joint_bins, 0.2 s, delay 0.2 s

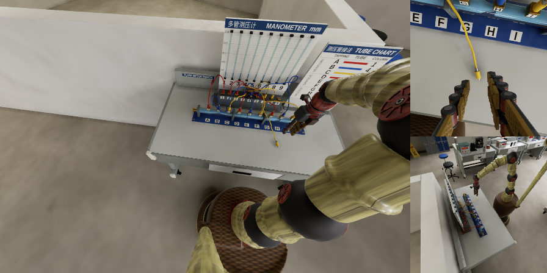R joints 27 12 -2 118 3 50 141, 470 -211 147, 4 2 -100, 17 -99 -2, 30. Torso joints 86. Base. Camera 42 196 761, 49 5 -87, 10 -100 0

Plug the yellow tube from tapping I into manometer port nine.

127 129 128 127 127 129 130 59 128 128 128 128
